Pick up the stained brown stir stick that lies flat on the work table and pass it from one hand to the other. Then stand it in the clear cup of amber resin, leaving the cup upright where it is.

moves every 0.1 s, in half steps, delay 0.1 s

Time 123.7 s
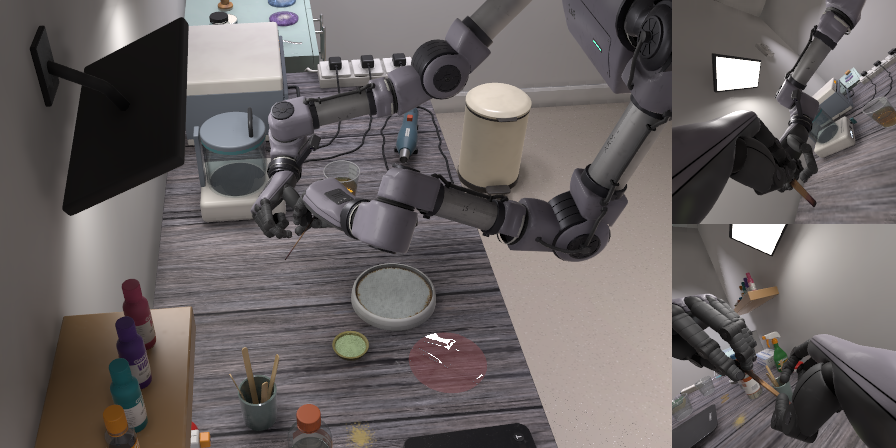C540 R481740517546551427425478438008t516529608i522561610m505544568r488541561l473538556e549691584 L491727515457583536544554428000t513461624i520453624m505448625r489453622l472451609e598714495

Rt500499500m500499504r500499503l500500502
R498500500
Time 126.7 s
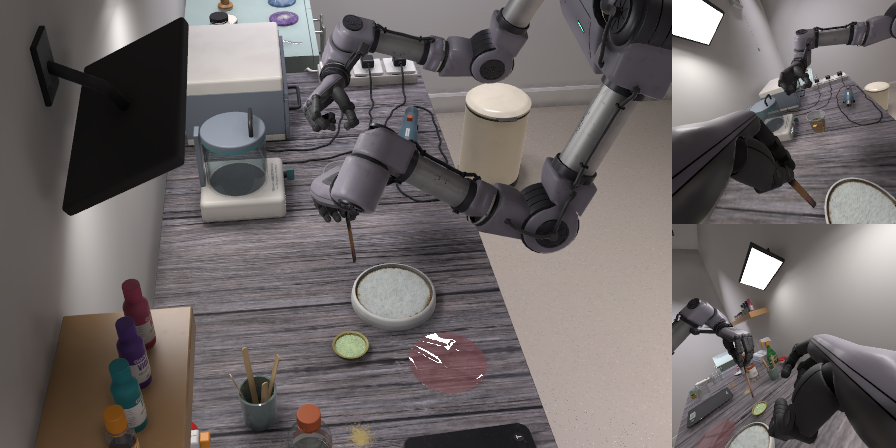C540 R502726589538550422419478446016t516525608i523567610m505543574r489540566l473538559e583711637 L505729528515596525550515414000t513460624i521452625m505448626r489453622l472451609e584711501

B498436449
B498438451
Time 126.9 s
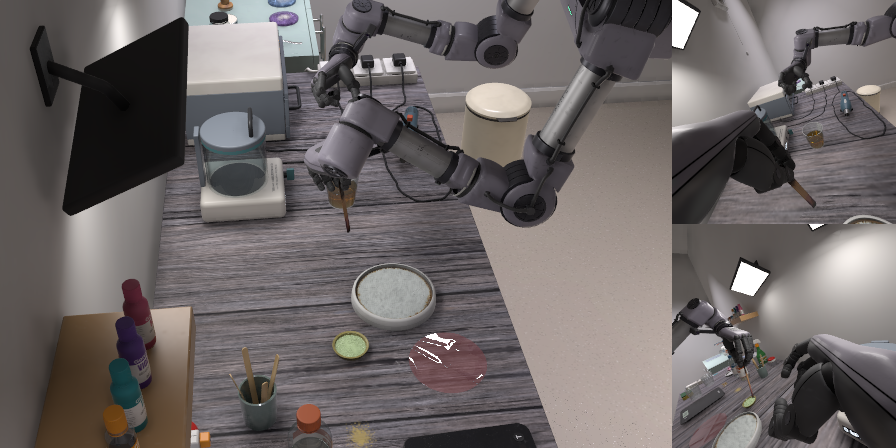C540 R504726612532550420415478452016t516525608i523567610m505543574r489540566l473538559e589711653 L503729551517596524543515411000t513460624i521452625m505448626r489453622l472451609e579711518

B499442454
B499451460
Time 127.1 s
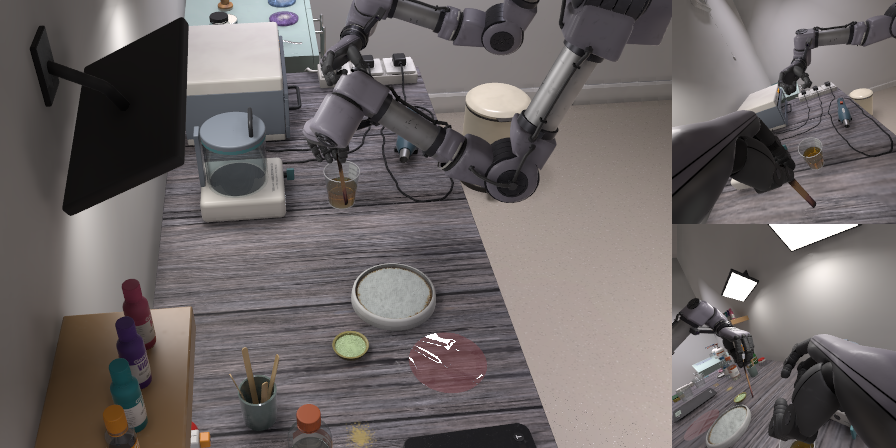C540 R508726633526550418412478458016t516525608i523567610m505543574r489540566l473538559e596711669 L502729572518596523536515408000t513460624i521452625m505448626r489453622l472451609e576711534

B499462468
B500475479
